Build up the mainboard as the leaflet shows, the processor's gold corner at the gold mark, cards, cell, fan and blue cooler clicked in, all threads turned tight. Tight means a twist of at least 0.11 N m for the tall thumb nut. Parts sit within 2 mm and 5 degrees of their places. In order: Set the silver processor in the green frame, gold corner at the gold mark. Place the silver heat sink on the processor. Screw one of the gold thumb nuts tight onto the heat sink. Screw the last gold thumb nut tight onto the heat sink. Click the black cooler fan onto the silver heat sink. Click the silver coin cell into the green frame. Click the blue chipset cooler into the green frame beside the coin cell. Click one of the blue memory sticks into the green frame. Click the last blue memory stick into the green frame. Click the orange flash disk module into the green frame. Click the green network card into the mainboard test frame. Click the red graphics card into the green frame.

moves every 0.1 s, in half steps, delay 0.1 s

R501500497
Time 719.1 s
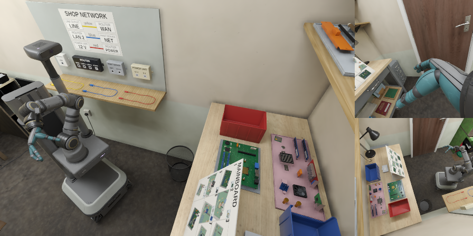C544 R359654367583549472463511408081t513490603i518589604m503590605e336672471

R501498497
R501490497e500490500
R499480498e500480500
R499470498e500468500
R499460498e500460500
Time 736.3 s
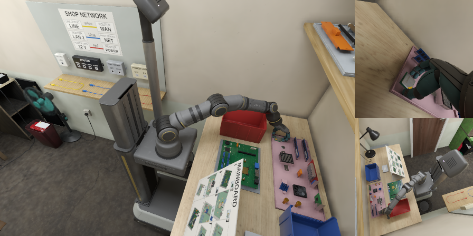C544 R640704417498600494588499453038t512513604i520563605m505564605e544636411

Rt501513498i500495499m500496499
R504504493t501513498m500496499
R509504486t501512498i500496499m500496499
R512504481t501505500i500499500m500499500
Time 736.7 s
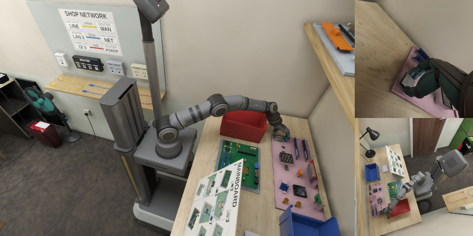C544 R641704417498600494588499453028t513520604i520559604m505560604e544636411

R511504479t500500501i500501501m500501501
R512504481m500502501
R510504483t499501500
R509506486t498502500i500501500m500502500
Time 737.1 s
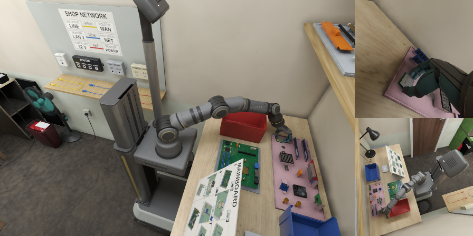C544 R643704414498600494588499453032t514517605i520560605m505561605e545638410

Rt498499500i500503500m500503500
Rt498497500i500506500m500505500
Rt499496500i500506500m500505500
Rt498497500
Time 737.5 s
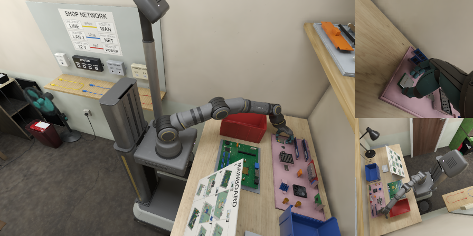C544 R644704413499600494588499453038t514514605i520565605m505565605e545639410

Rt498497500
R499506496t497497500
Rt497496500
R499502496
R499496496t496496499
R499488496
R500480498t498498500
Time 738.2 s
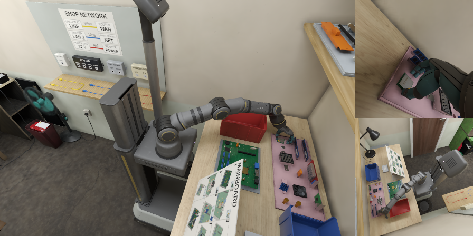C544 R644704413498600494588499453044t513511604i520567605m505567605e545639409

R498476499t501501500
R498476499
R500480498t502502500
R500488498
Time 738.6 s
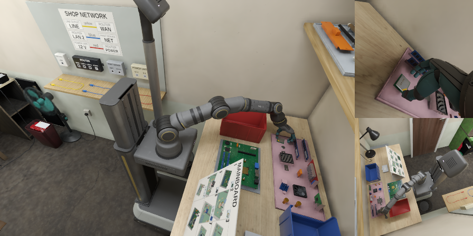C544 R644700413499600494588498453045t512510604i520567605m505567605e545637409

hold
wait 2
Ri500501500m500499500
Rt500495501i499507501m499492497
Rt500487501i496514501m499476482
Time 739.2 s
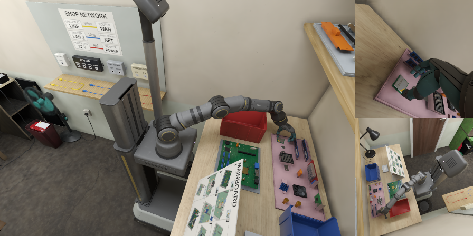C544 R644699413499600494588498453044t513511604i520567605m505567605e544637409

Rt500482500i495518499m500472466
Rt500484498i494514497m501481464
Rm501493480
Ri498502499m500498493
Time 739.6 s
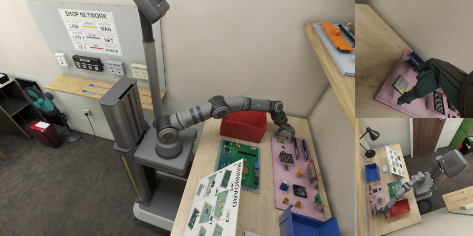C544 R644699413499600494588498453056t513494604i515587605m505538573e544637409

Rm500500496
hold
hold
hold
